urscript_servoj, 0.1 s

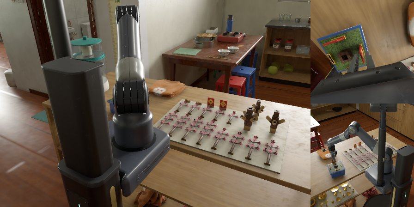R joints -36 57 64 0 59 136, 517 334 898, 0 0 -100, 98 -18 0, 22. Torso joints 543. Base. Camera -543 -474 1449, 76 48 -44, 52 -85 -3
servoj([-0.6290, 0.9990, 1.1113, 0.0026, 1.0246, 2.3808])
rq_move(204)
set_torso([0.543])
set_base([0.000, 0.000, 0.0000])

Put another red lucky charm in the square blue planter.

servoj([-0.6259, 0.9611, 1.1037, 0.0026, 1.0689, 2.3778])
